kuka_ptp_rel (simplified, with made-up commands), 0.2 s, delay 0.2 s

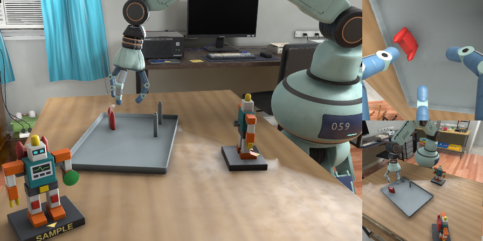R joints 90 54 68 15 48 -140, -16 -686 105, 5 -18 -98, 75 66 -9, 71, tips 0 -44 147, 38 22 147, -38 22 147. Torso joints 269. Base. Camera 1053 -667 423, -93 14 -35, 14 99 1

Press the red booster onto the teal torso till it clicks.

PTP_REL {A1 0.18, A2 0.72, A3 -0.88, A4 0.00, A5 0.20, A6 -0.15}
